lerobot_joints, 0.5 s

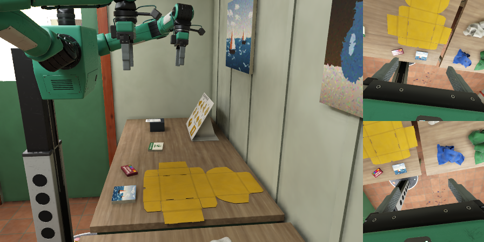R joints 28 112 -9 125 -62 95 -151, 352 -457 600, 0 0 -100, 0 -100 0, 110. L joints 105 7 -87 84 -69 91 -99, 538 -101 576, -9 -12 -99, 5 -99 12, 110. Torso joints 869. Base. Camera 434 -1350 668, 9 96 -27, 100 -9 -1
{"right_j1.pos": 27.7, "right_j2.pos": 112.2, "right_j3.pos": -8.5, "right_j4.pos": 125.4, "right_j5.pos": -61.9, "right_j6.pos": 94.6, "right_j7.pos": -150.6, "right_grip.pos": 100, "left_j1.pos": 105.2, "left_j2.pos": 7.3, "left_j3.pos": -86.7, "left_j4.pos": 83.5, "left_j5.pos": -68.9, "left_j6.pos": 90.8, "left_j7.pos": -99.4, "left_grip.pos": 100, "t1.pos": 869.2, "forward.pos": 0.0, "left.pos": 0.0, "turn_left.pos": 0.0}

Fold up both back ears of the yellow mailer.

{"right_j1.pos": 27.7, "right_j2.pos": 112.2, "right_j3.pos": -8.7, "right_j4.pos": 125.4, "right_j5.pos": -62.0, "right_j6.pos": 94.6, "right_j7.pos": -150.6, "right_grip.pos": 100, "left_j1.pos": 98.2, "left_j2.pos": 8.8, "left_j3.pos": -86.0, "left_j4.pos": 85.4, "left_j5.pos": -56.7, "left_j6.pos": 72.8, "left_j7.pos": -90.5, "left_grip.pos": 100, "t1.pos": 869.8, "forward.pos": -0.1, "left.pos": 0.1, "turn_left.pos": 0.0}
